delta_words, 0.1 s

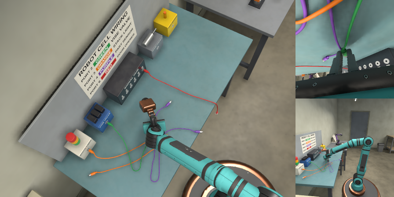R -123 1524 491, -8 75 66, -99 1 -12, 13. Camera 2381, -10 92 37, 99 10 0

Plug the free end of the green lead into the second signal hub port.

R left 21 up 8 away 33 ccw 13 close 13
